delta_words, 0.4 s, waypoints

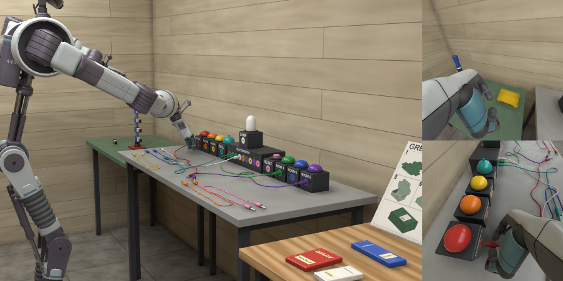R -103 526 2818, 26 81 53, 31 44 -84, 11, tips 24 36 133, 26 80 135, 9 54 91. L -489 250 3032, 43 88 -18, -39 0 -92, 10, tips 25 -36 133, 26 -80 136, 8 -54 93. Base. Camera 553, 0 17 98, 100 1 0

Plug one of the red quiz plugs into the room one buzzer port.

R left 16 down 4 near 8 close 1t500501500i500500500m500501502 L right 0t500500500i500500500m500500500 B500500500
